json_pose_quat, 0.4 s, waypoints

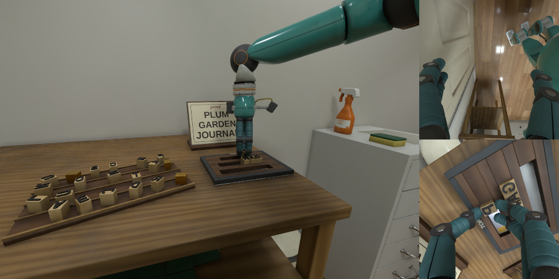R 430 -473 36, -6 2 -100, -58 81 5, 17, tips 0 -19 145, 12 17 147, -12 15 146. L 193 339 275, 1 0 -100, -50 -87 -1, 126, tips 0 75 145, 12 -74 147, -12 -74 147. Base. Head -46 16. Camera 169 -67 199, 67 -69 -27, -72 -70 0
{"right": {"position": [0.430, -0.473, 0.036], "rotation": [0.027, 0.304, -0.952, -0.018], "gripper": 0.017, "thumb": [0.000, -0.019, 0.145], "index": [0.012, 0.017, 0.147], "middle": [-0.012, 0.015, 0.146]}, "left": {"position": [0.193, 0.339, 0.275], "rotation": [0.003, -0.966, 0.260, -0.003], "gripper": 0.126, "thumb": [0.000, 0.075, 0.145], "index": [0.012, -0.074, 0.147], "middle": [-0.012, -0.074, 0.147]}, "base": [0.000, 0.000, 0.000], "head": [-0.799, 0.276]}

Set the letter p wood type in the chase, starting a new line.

{"right": {"position": [0.433, -0.465, 0.057], "rotation": [0.025, 0.292, -0.956, -0.015], "gripper": 0.024, "thumb": [0.000, -0.021, 0.145], "index": [0.012, 0.020, 0.147], "middle": [-0.012, 0.019, 0.146]}, "left": {"position": [0.194, 0.339, 0.275]}}
